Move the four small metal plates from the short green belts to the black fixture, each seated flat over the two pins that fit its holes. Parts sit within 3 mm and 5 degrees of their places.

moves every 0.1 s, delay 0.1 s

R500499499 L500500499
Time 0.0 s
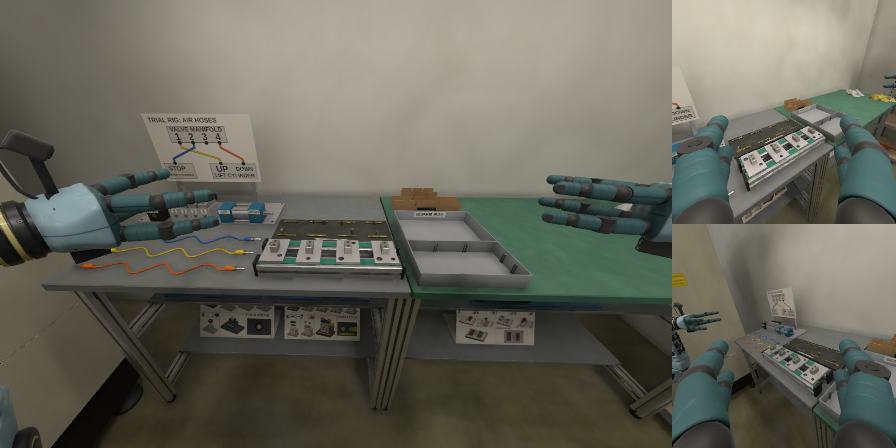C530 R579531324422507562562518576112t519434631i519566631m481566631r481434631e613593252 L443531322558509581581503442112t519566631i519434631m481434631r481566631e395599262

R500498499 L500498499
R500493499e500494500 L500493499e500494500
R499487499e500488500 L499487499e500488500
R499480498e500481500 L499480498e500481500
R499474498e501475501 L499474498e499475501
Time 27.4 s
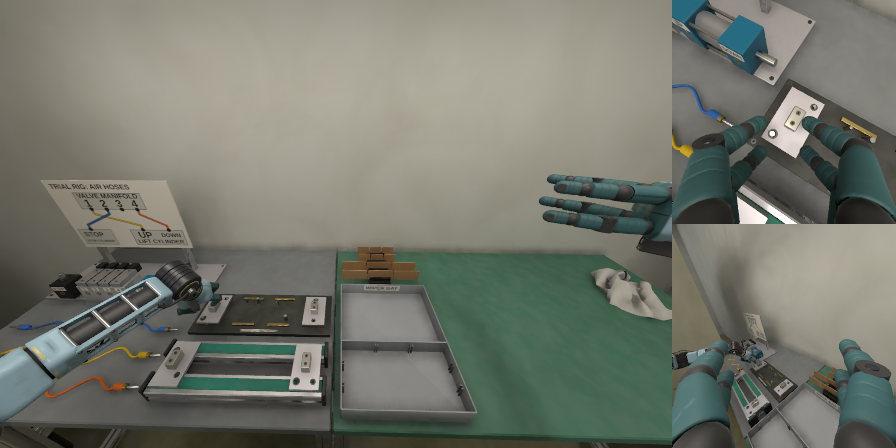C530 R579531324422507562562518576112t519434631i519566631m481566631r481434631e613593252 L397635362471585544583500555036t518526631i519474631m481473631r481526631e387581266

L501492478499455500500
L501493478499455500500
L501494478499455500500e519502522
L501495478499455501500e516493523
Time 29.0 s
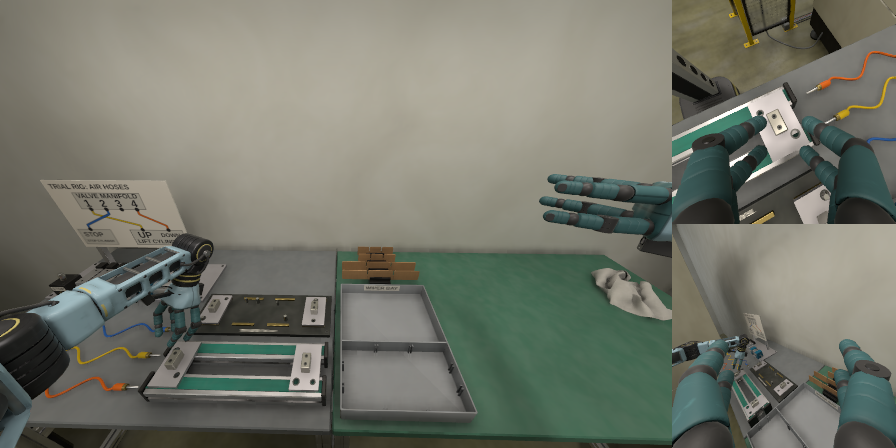C530 R579531324422507562562518576112t519434631i519566631m481566631r481434631e613593252 L397629331478585452408499540036t518526631i519474631m481473631r481526631e396570282

L498505485500470500500
L499508490500481500500
L500509495
L500507497
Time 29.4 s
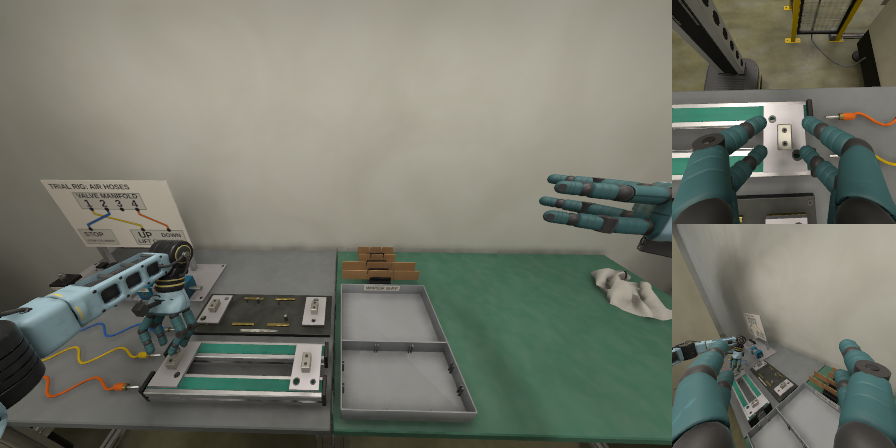C530 R579531324422507562562518576112t519434631i519566631m481566631r481434631e613593252 L397631326498586448400499502036t518526631i519474631m481473631r481526631e393570279

L500504498
hold
hold
hold
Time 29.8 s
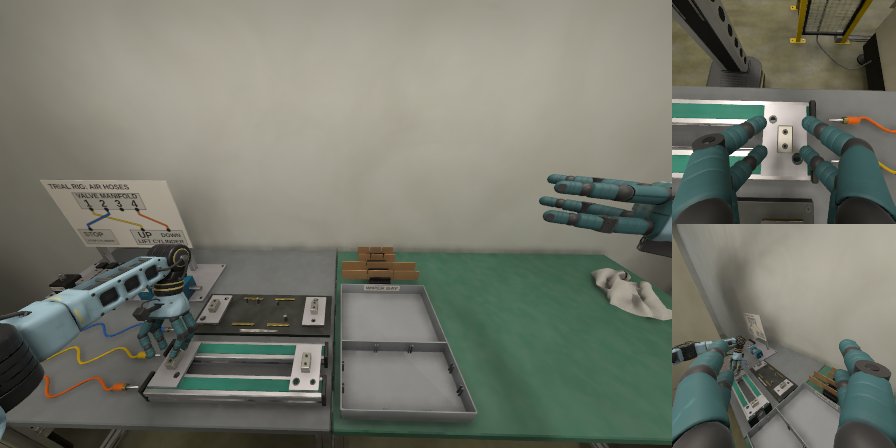C530 R579531324422507562562518576112t519434631i519566631m481566631r481434631e613593252 L397633325500585448400499500036t518526631i519474631m481473631r481526631e392571278

L499508500
L499517500501501499500
L499523500
L499523500
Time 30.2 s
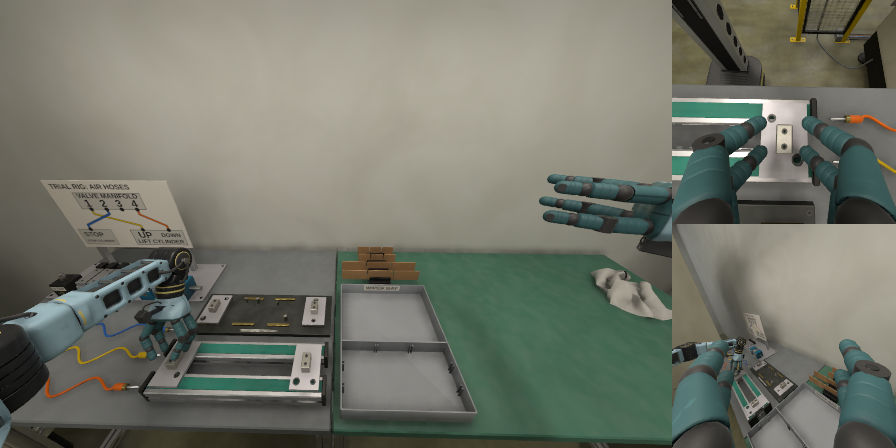C530 R579531324422507562562518576112t519434631i519566631m481566631r481434631e613593252 L396637326500586448400500500036t518526631i519474631m481473631r481526631e393572279

L499518499500501500500
L500512499t500493500i500506500m500507500r500493500
L500506498t500488500i500512500m500513500r500488500
L501503499t500495500i500504500m500505500r500496500
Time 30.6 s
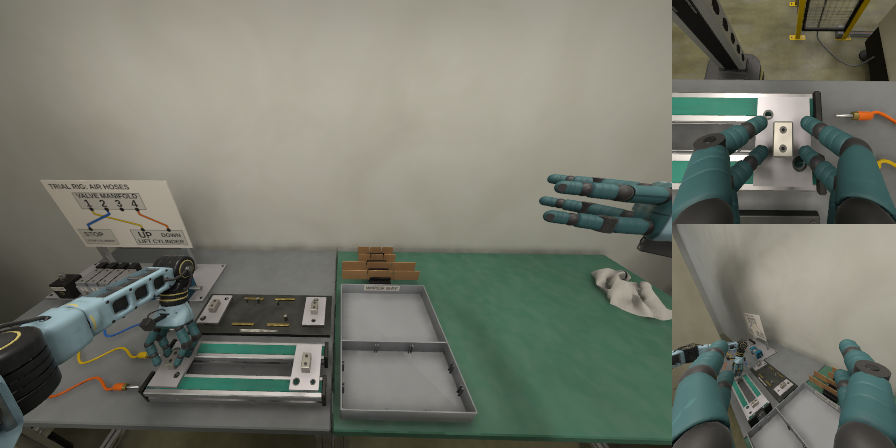C530 R579531324422507562562518576112t519434631i519566631m481566631r481434631e613593252 L396642326500586448400500501030t518523631i519477631m481476631r481525632e395574280

Lt500494498i500509498m500510497r500488497
Lt500494497i500510497m500511496r500486496
Lt500493497i500511496m500512496r500485495
L499502499t500494498i500509497m500512496r500487496
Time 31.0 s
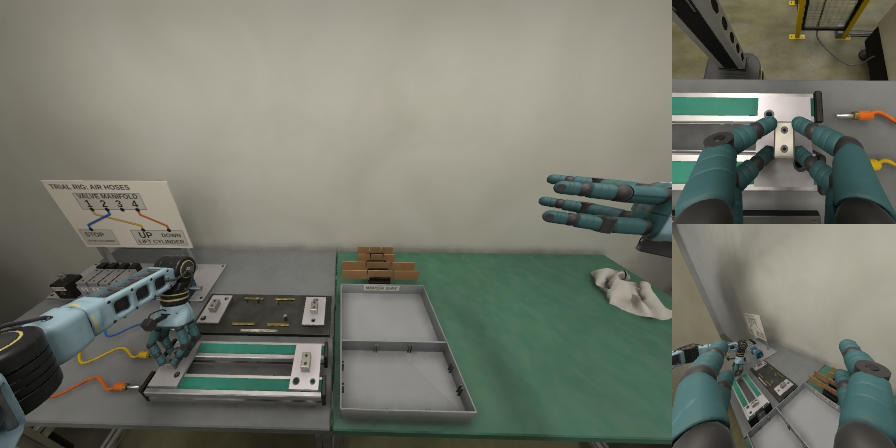C530 R579531324422507562562518576112t519434631i519566631m481566631r481434631e613593252 L396643326499586448400500501012t518514630i519487630m481483630r481517630e395574281

L499499499t500495499i500508497m500513496r500486496
L500494499t500496499i500507497m500514495r500485495
L503485501501503500500t500496499i500509497m500515494r500484494
L507477504501508500500t500495498i500510496m500517493r500482493
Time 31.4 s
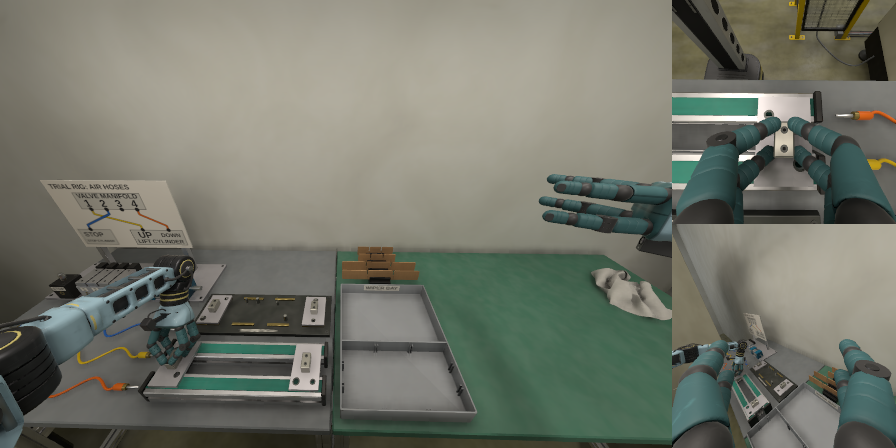C530 R579531324422507562562518576112t519434631i519566631m481566631r481434631e613593252 L396642326499586448400500501006t519511629i519489629m481484631r481517631e395574280

L515474509500518500500t500494497i500511495r500481492
L522477514500528500500t500493497i500512494m500519492r500480491
L527482517500535500500t500492497i500513494m500520492r500479491
L528487518500538500500t500492496i500515493m500521490r500478490
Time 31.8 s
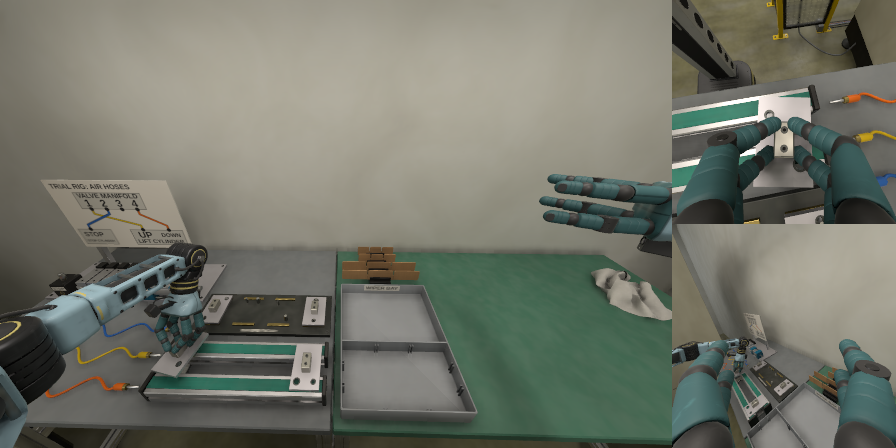C530 R579531324422507562562518576112t519434631i519566631m481566631r481434631e613593252 L401634330487586450403500525005t519511629i519490629m481484631r481516631e396571282

L528490518500538500500t500491496i500516492m500522490r500477490
L527493517500538500500t500490495i500517491m500523489r500476489
L526494516500538500500t500489495i500518490m500524488r500475488
L525495516500539500500i500519489m500526487r500474487
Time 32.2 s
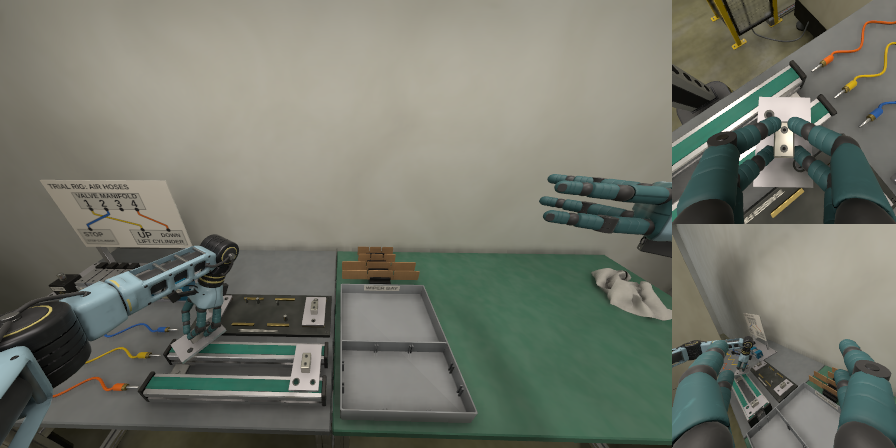C530 R579531324422507562562518576112t519434631i519566631m481566631r481434631e613593251 L410631337467586461424500565005t519511629i519490629m481484631r481516631e401570287

L525496516500539500500t500488494i500520489m500527486r500473486
L525497516500538500500t500487493i500521488r500472485
L525498515501538500500t500486493i500522487m500529485r500471484
L524498515501538500500i500523486m500530484r500470484
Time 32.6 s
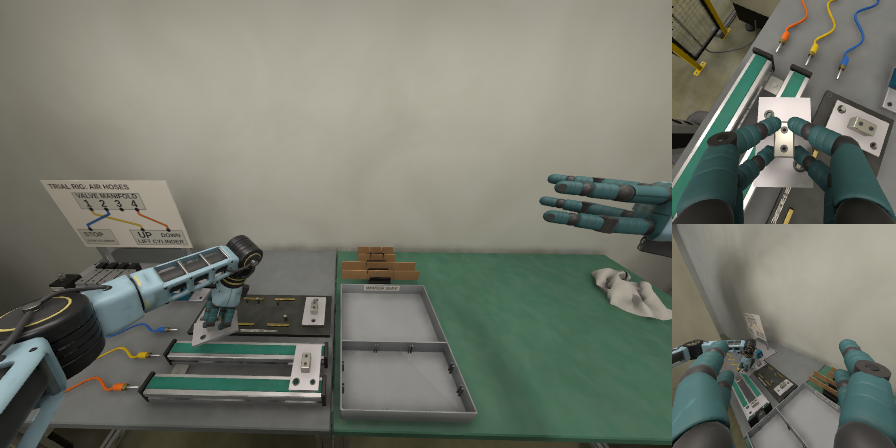C530 R579531324422507562562518576112t519434631i519566631m481566631r481434631e613593252 L418630343452586480462500592005t519511629i519490629m481484631r481516631e405569289

L524498515501538500500t500485492i500524485m500531483r500469483
L524499515500538500500
L523499516500538499500
L523500516500538499500
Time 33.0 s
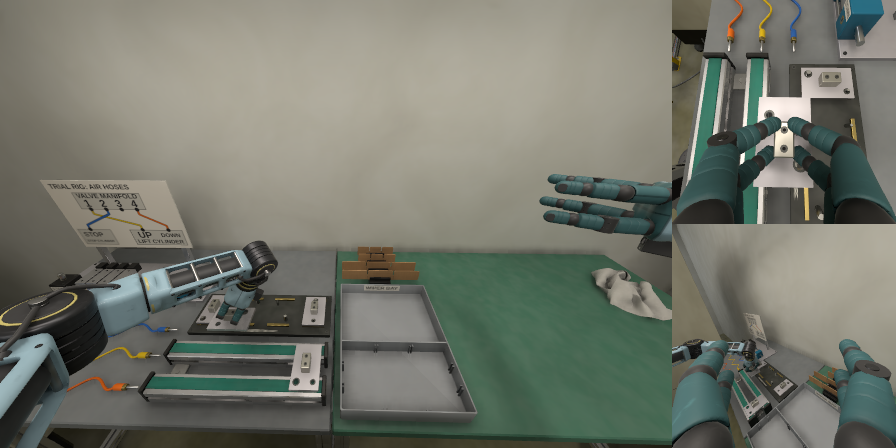C530 R579531324422507562562518576112t519434631i519566631m481566631r481434631e613593252 L427630350448586504507500600005t519511629i519490629m481484631r481516631e406567290

L523500516501538499500
L522501515501539500500
L522502515501538500500
L521502515500538500500e497495499
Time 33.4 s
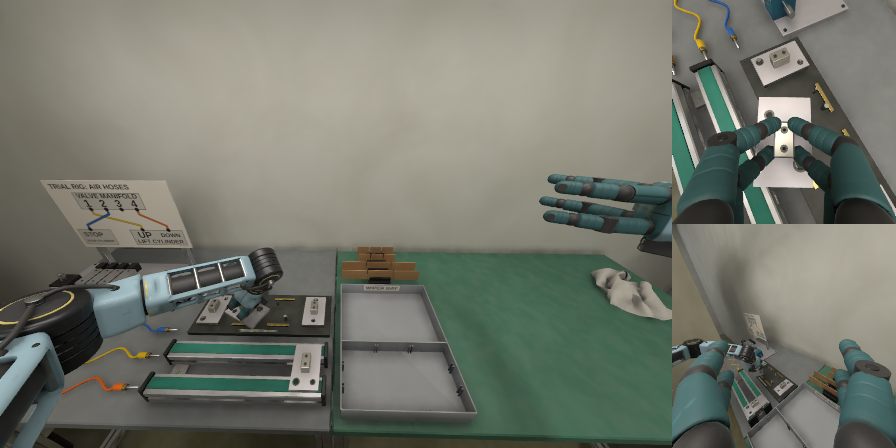C530 R579531324422507562562518576112t519434631i519566631m481566631r481434631e613593252 L435631356456586527551500586005t519511629i519490629m481484631r481516631e405566290

L521502516500538499500
L521503516500538499500
L521504516501538499500
L521505516501539499500
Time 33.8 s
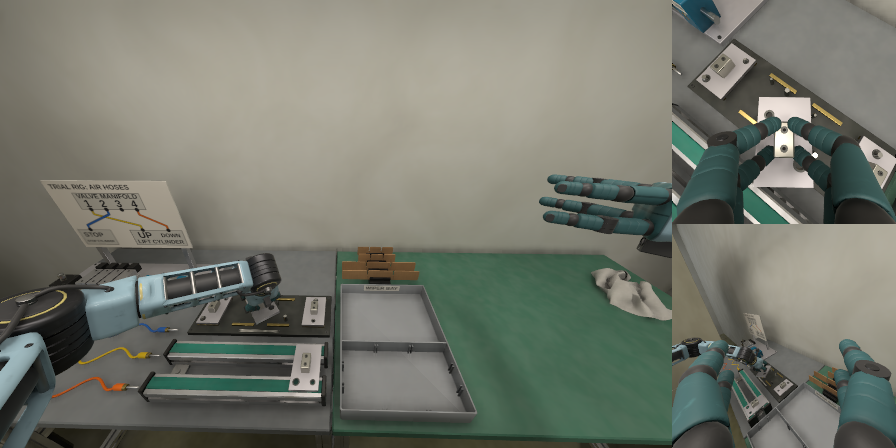C530 R579531324422507562562518576112t519434631i519566631m481566631r481434631e613593252 L443632363472586543584501554005t519511629i519490629m481484631r481516631e404565289

L521507516501539499500
L519510515501536499500
L514513512501528499500
L509514508501519499500
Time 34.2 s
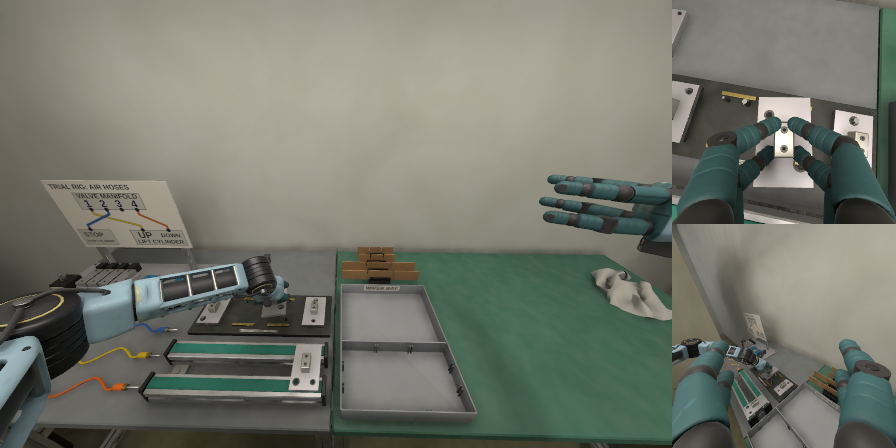C530 R579531324422507562562518576112t519434631i519566631m481566631r481434631e613593252 L451635369494586551599500512005t519511629i519490629m481484631r481516631e403566288

L504514504
L501513501500504500500
L499510499
L499507499
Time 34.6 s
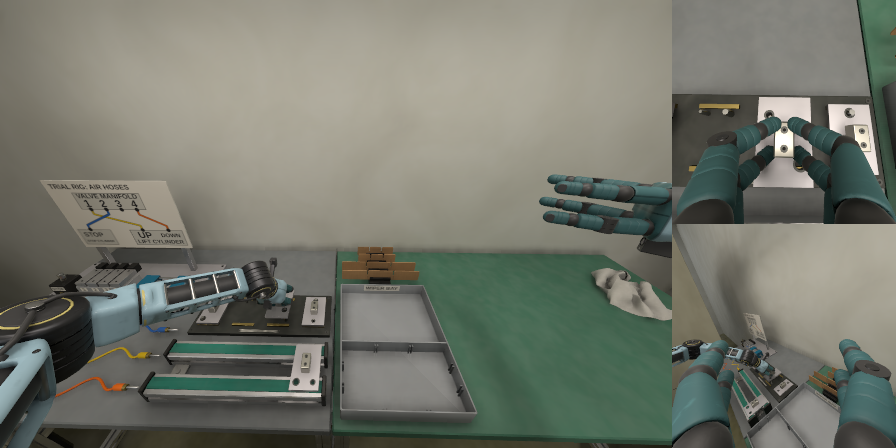C530 R579531324422507562562518576112t519434631i519566631m481566631r481434631e613593251 L453641371500586551600500499005t519511629i519490629m481484631r481516631e404568289

L499505499
L499504499
L499502498
hold
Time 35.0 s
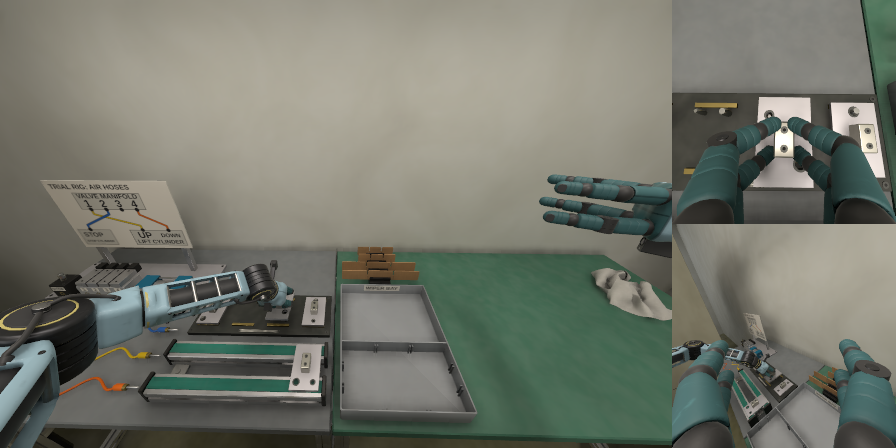C530 R579531324422507562562518576112t519434631i519566631m481566631r481434631e613593251 L453643371500586551600500499005t519511629i519490629m481484631r481516631e404569289

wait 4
L499499499
hold
hold
L499503499501500499500
L498506500502499499500
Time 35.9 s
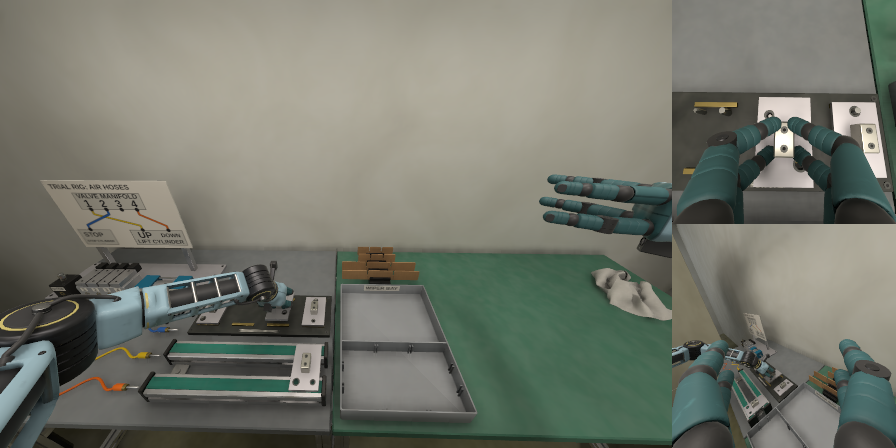C530 R579531324422507562562518576112t519434631i519566631m481566631r481434631e613593251 L453643371500586551600500499005t519511629i519490629m481484631r481516631e404569289

L498507500
L499505500
L499505499501500500500
L499506499
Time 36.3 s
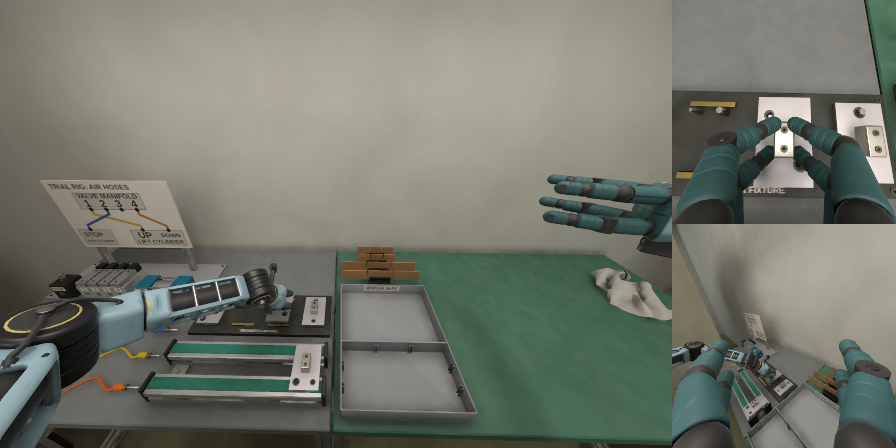C530 R579531324422507562562518576112t519434631i519566631m481566631r481434631e613593251 L452646371501585553600499500005t519511629i519490629m481484631r481516631e404571289

L499507498
L499508499
L499507499
L499506499
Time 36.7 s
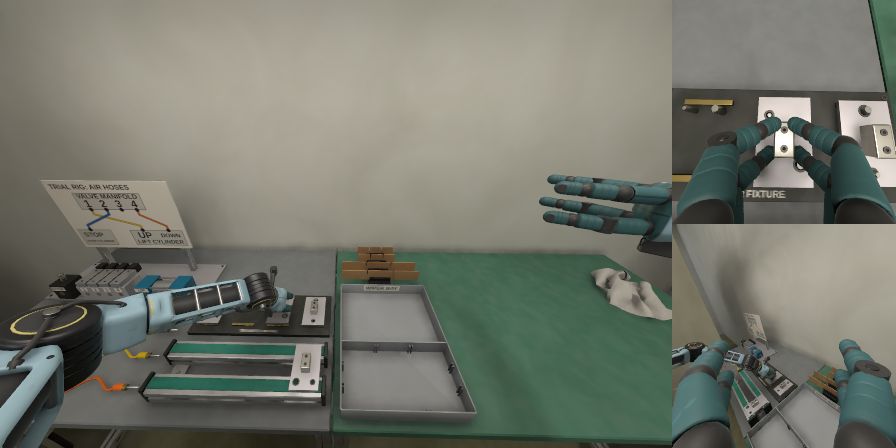C530 R579531324422507562562518576112t519434631i519566631m481566631r481434631e613593252 L452649372501585553600499500005t519511629i519490629m481484631r481516631e405572289

hold
hold
Lt500484492i500525485
hold
hold
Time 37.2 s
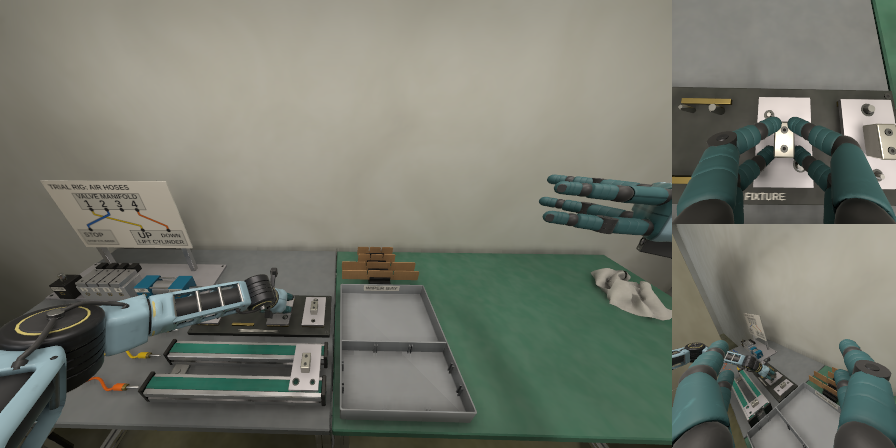C530 R579531324422507562562518576112t519434631i519566631m481566631r481434631e613593252 L452650372501585553600500500005t519511629i519490629m481484630r481516631e405573289

L499501499t500492496i500514493m500517493r500483493
Lt500500499i500500499m500499500r500499500
Lt500502500i500498500m500498500r500502500
Lt500504500i500495500m500496500r500504500
Lt500511502i500488502m500491500r500509500
Lt500511502i500488502m500489500r500510500
Lt500509502i500490502m500489501r500510500
Lt500505501i500494501m500490501r500508500
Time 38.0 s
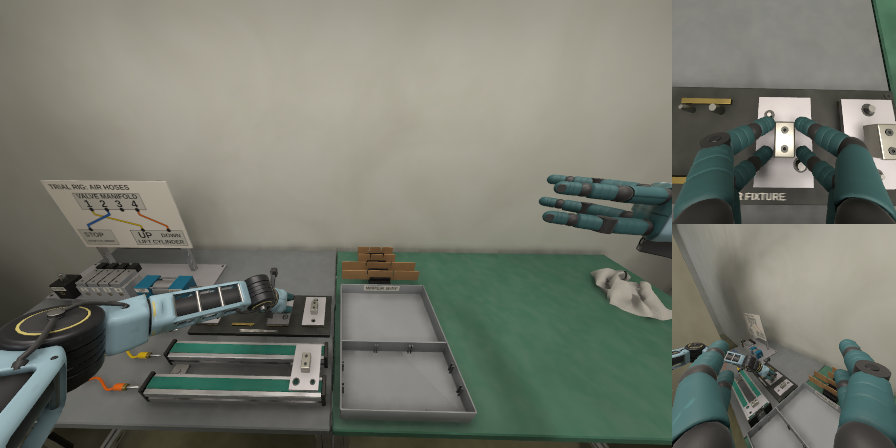C530 R579531324422507562562518576112t519434631i519566631m481566631r481434631e613593252 L452650372501585553600499500024t519520630i519481630m481478630r481523631e405573289

Li500496501r500506500
Lt500502500m500493501r500499500
L499497499r500497500
L499489499r500496500
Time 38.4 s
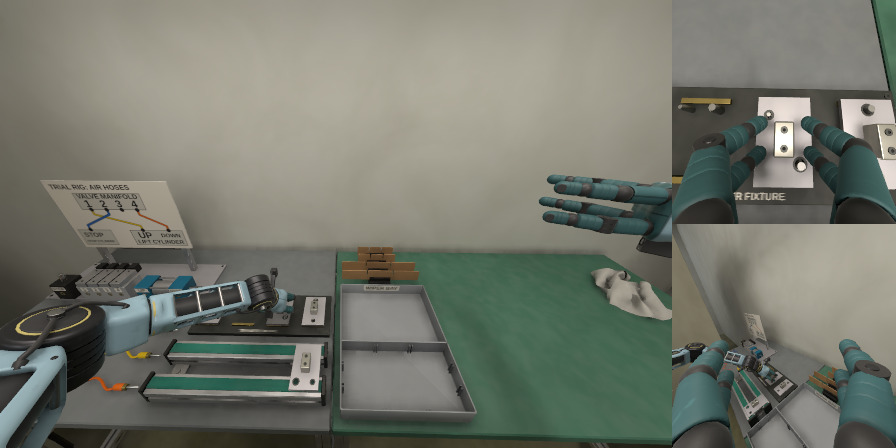C530 R579531324422507562562518576112t519434631i519566631m481566631r481434631e613593252 L452650372500585553600500500034t519525631i519475631m481472630r481530631e405573289

L501479497500496500500m500498501e498490501
L504471492500490500500m500504500e499486503
L508469486500480500500m500506500
L512474480500469500500
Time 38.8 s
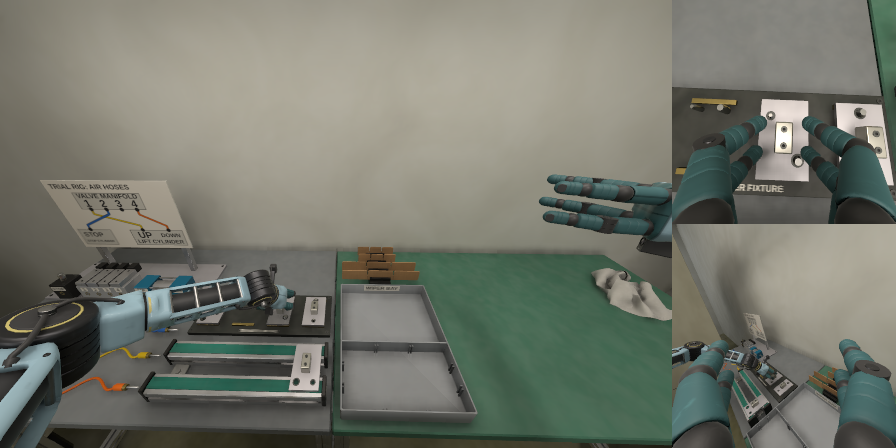C530 R579531324422507562562518576112t519434631i519566631m481566631r481434631e613593251 L453645371499585553600499502036t519526631i519474631m481468631r481527631e405570289

L515479478500461500500
L516484477500457500500
L516488477499456501500
L515490476499455501500
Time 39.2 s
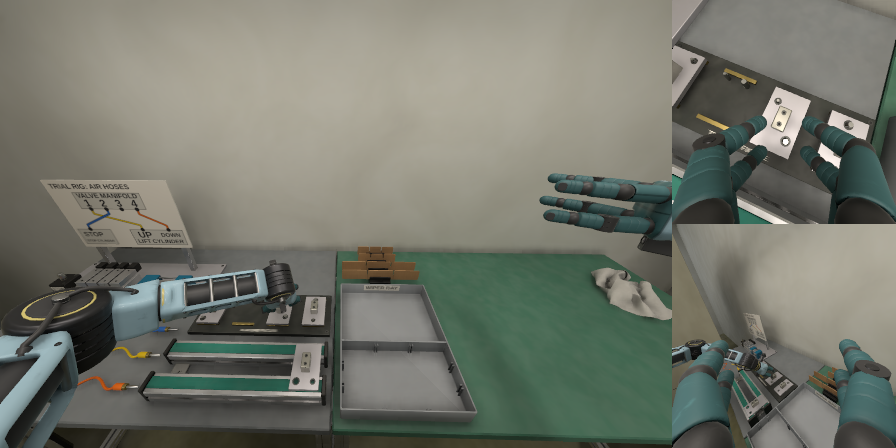C530 R579531324422507562562518576112t519434631i519566631m481566631r481434631e613593252 L457636364478585548590499544036t519526631i519474631m481473631r481526631e410568293

L514491476499455501500
L514492477500455500500
L514493477500456500500
L514494477499455500500
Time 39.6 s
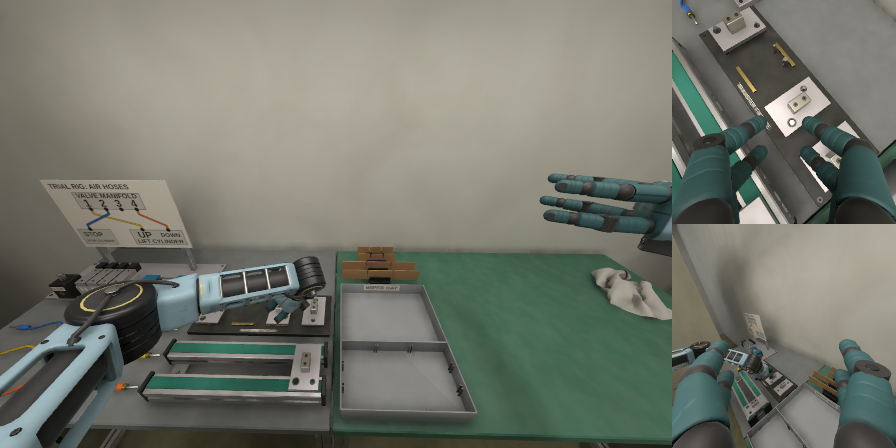C530 R579531324422507562562518576112t519434631i519566631m481566631r481434631e613593252 L461633356457585530555499583036t519526631i519474631m481474631r481526631e423570298

L514495477499455500500e538501505
L513495478499456500500e536493505
L512495478499456500500e531487504
L512495478500456500500e528486504
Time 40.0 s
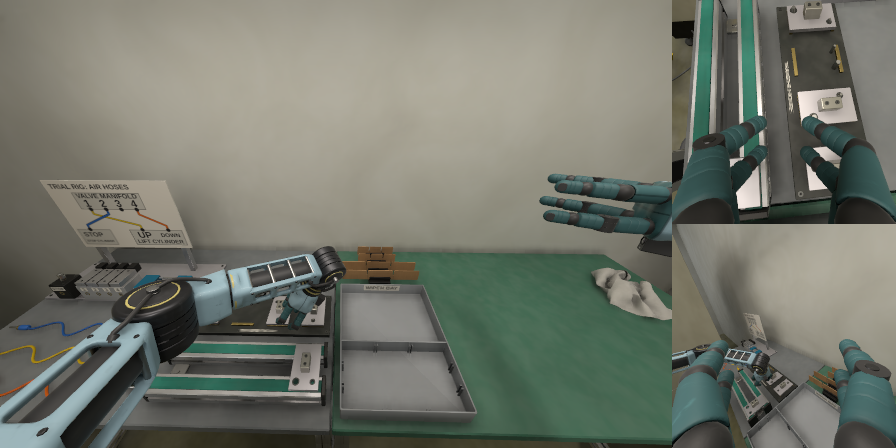C530 R579531324422507562562518576112t519434631i519566631m481566631r481434631e613593252 L466631348448585503505500600036t519526631i519474631m481474631r481526631e435571300

L512496479500456500500e522487501
L511496479500455500500e519487502
L511497479500455499500e510491501
L510497479500455499500
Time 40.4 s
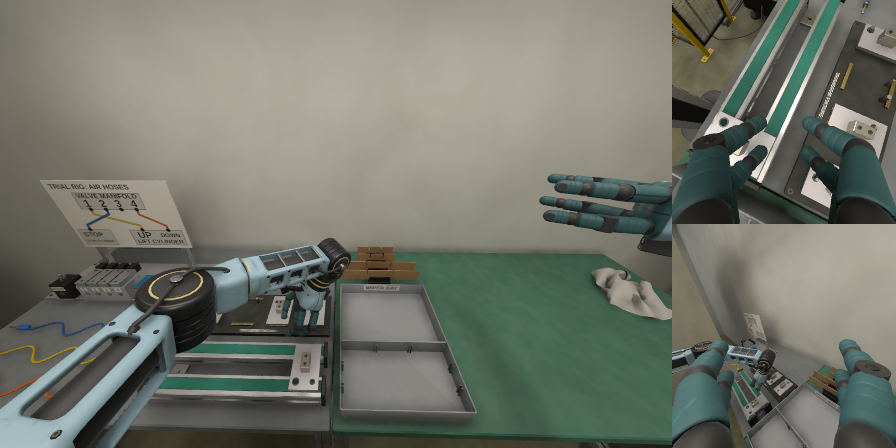C530 R579531324422507562562518576112t519434631i519566631m481566631r481434631e613593252 L470630341452585479459499591036t519526631i519474631m481474631r481526631e443566301

L510499478500456499500
L509500478499455499500
L509501477499456499500
L509502478499456499500
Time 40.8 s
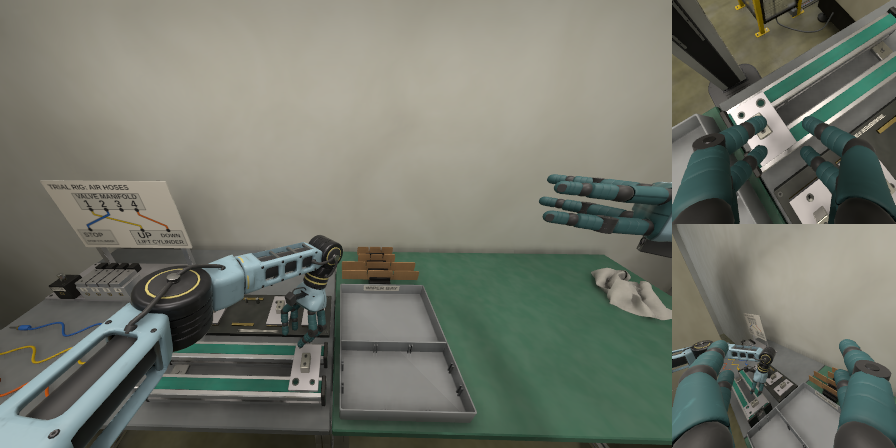C530 R579531324422507562562518576112t519434631i519566631m481566631r481434631e613593252 L476630333473586457415499552036t519526631i519474631m481474631r481526631e440566301

L508503480500461499500
L506506484500470499500
L503507490500481499500
L500509494
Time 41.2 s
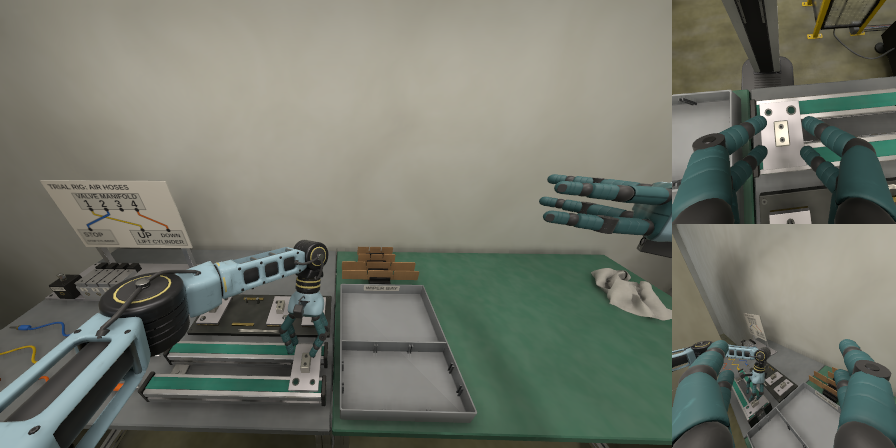C530 R579531324422507562562518576112t519434631i519566631m481566631r481434631e613593252 L480631326495586449400499508036t519526631i519474631m481474631r481526631e430568300

L500508497
hold
L499502499
hold
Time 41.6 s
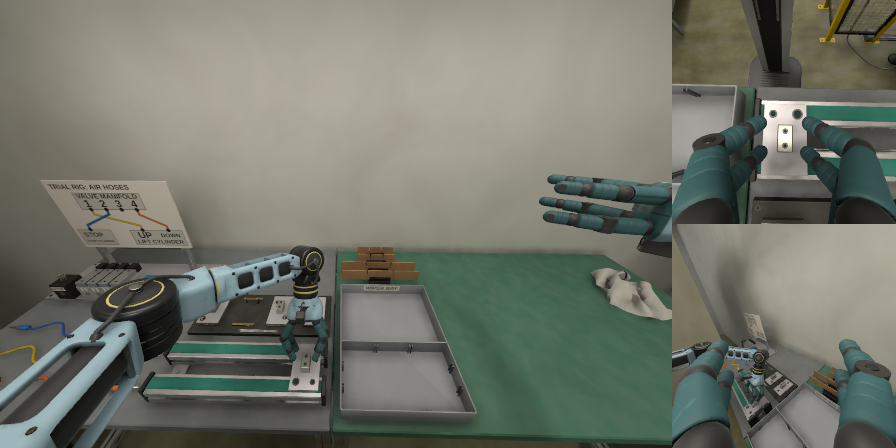C530 R579531324422507562562518576112t519434631i519566631m481566631r481434631e613593252 L480634325500586449400500500036t519526631i519474631m481474631r481526631e428570299

hold
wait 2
L498508499
L497516500500501500500
L497521500
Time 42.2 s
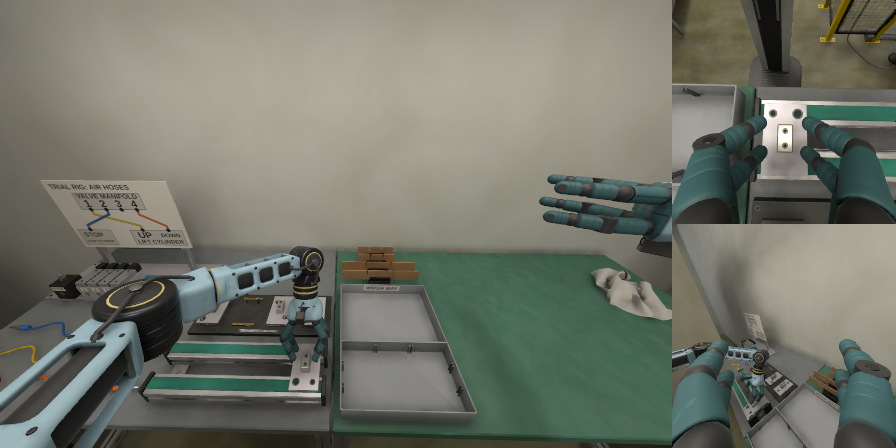C530 R579531324422507562562518576112t519434631i519566631m481566631r481434631e613593252 L480634325500586449400500500036t519526631i519474631m481474631r481526631e428570299

L497521500500501500500
L498516499
L499511498t500495501i500506500m500507500r500495501
L499506498t500489501i500512500m500513500r500489501
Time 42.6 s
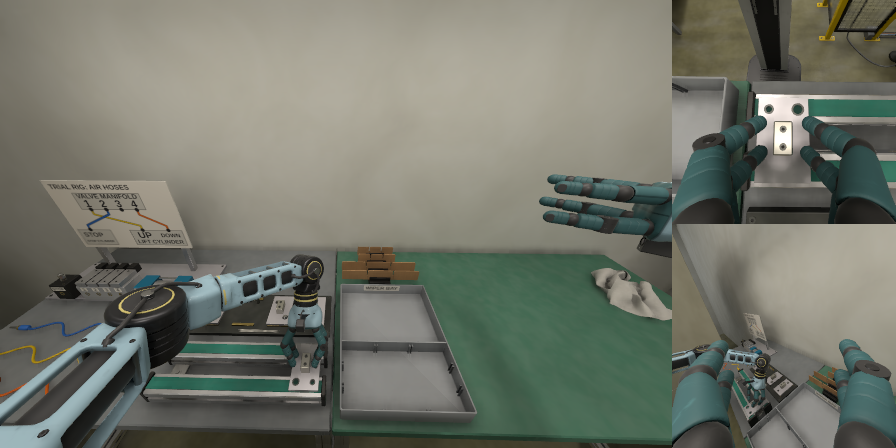C530 R579531324422507562562518576112t519434631i519566631m481566631r481434631e613593252 L480641325499586448400500501036t519526631i519474631m481474631r481526631e430573299

Lt500488500r500488500
Lt500496498i500506498m500507498r500494498
Lt500490495i500517493m500518493r500482493
Lt500485493i500525487m500527487r500474488
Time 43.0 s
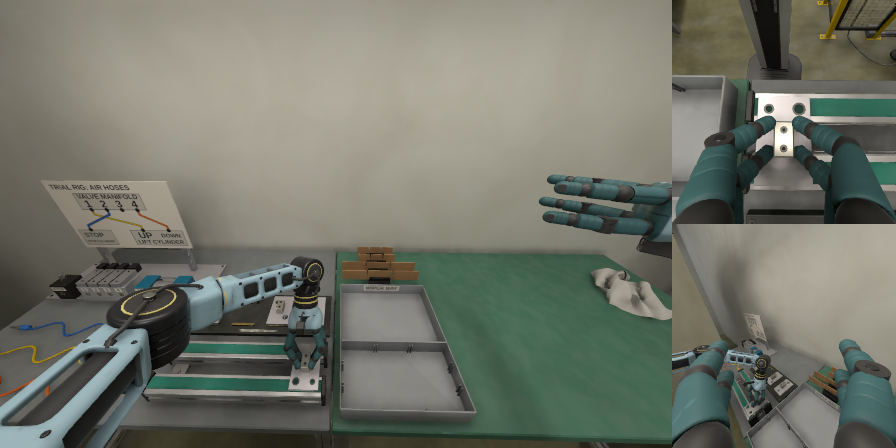C530 R579531324422507562562518576112t519434631i519566631m481566631r481434631e612593252 L480643326500586449400500501016t519516631i519484631m481482632r481518631e430574299

L498501500t500480491i500530483m500534482r500467482
L498498500t500483492i500528483m500533481r500467481
L497493500500501500500r500467481
L495484502500503500500m500533480
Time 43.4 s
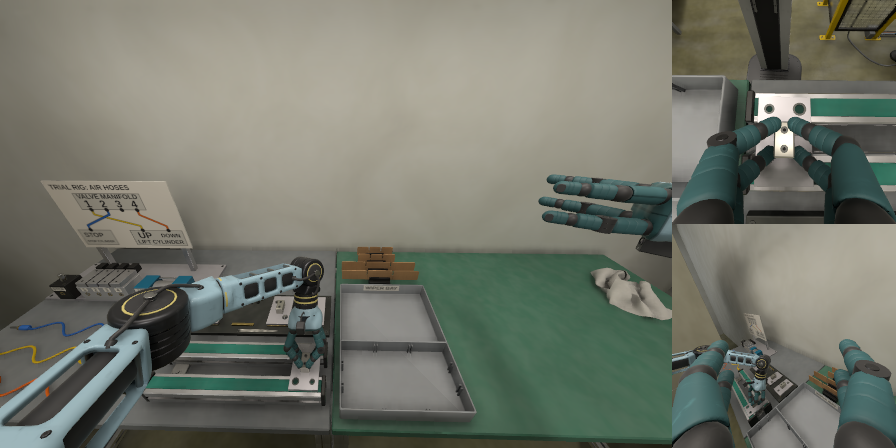C530 R579531324422507562562518576112t519434631i519566631m481566631r481434631e612593252 L480643325499586448400500501005t519511628i519490629m481484630r481516630e430574299

L493476505500508500500t500485493i500525485m500530483r500470484
L487475510500518500500t500489495i500519490m500524488r500476489
L482478515500528500500t500487494i500522487m500527486r500473486
L478484518500535500500t500485493i500525485m500530483r500470484
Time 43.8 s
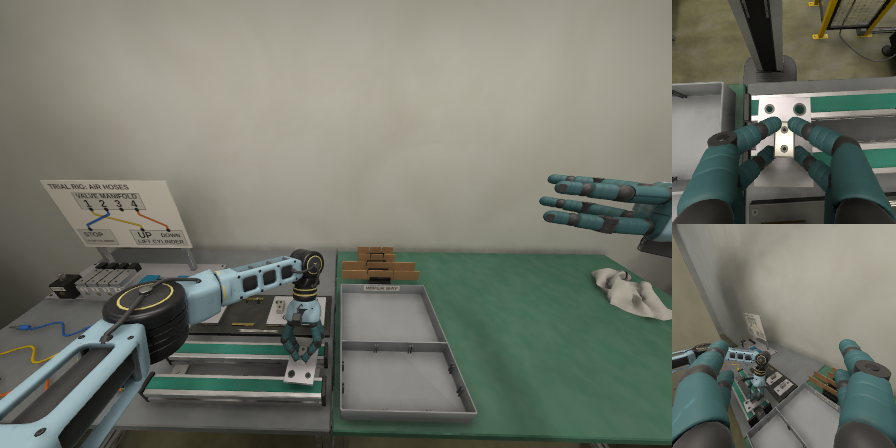C530 R579531324422507562562518576112t519434631i519566631m481566631r481434631e613593251 L477637327495586449401500510005t519511628i519490629m481484630r481516630e431571299

L477488519500538500500t500483491i500528482m500533480r500467481
L476491518500539500500
L477493518501539500500m500533481
L477494517501539500500
